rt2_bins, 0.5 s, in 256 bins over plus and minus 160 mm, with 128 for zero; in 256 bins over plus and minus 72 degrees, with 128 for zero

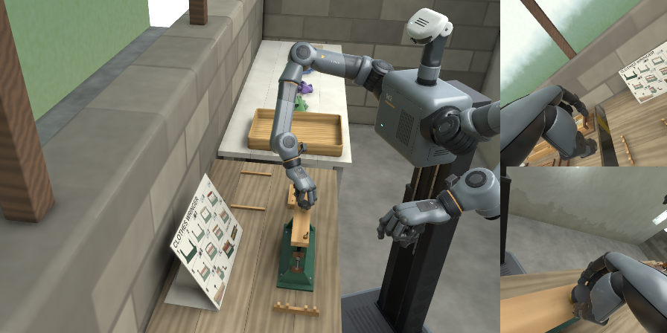R 441 -10 259, 1 -1 -100, -32 95 -1, 29, tips 15 23 123, 26 69 124, 6 69 124, -13 41 59. L 443 493 510, 27 -7 -96, -93 23 -28, 26, tips 16 -18 124, 26 -75 125, 6 -44 75, -13 -40 67. Base. Camera 1028 1175 1225, -26 -80 -53, -95 30 2

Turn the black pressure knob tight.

0 128 129 129 129 128 34 219 129 128 127 128 128 128 128 128 128 128 129 126 128 128 128 128 128 128 187 128 128 128 128 128 128 128 128 128 128 128 128 128 128 128
